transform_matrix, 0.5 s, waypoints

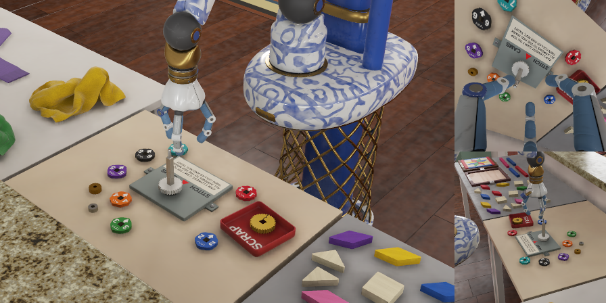R 502 31 151, 2 0 -100, -2 100 0, 59, tips 0 -37 146, 32 19 146, -32 19 147. Base. Camera 1387 925 980, -62 -54 -56, -66 75 2
matrix: -1.000 -0.021 0.016 0.502 -0.021 1.000 0.004 0.031 -0.016 0.004 -1.000 0.151; gripper: 0.059; thumb: 0.000 -0.037 0.146; index: 0.032 0.019 0.146; middle: -0.032 0.019 0.147
base: 0.000 0.000 0.000

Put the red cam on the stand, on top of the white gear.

matrix: -0.887 0.462 0.010 0.411 0.462 0.887 0.000 0.130 -0.009 0.005 -1.000 0.052; thumb: 0.000 -0.038 0.146; index: 0.033 0.019 0.146; middle: -0.032 0.019 0.146
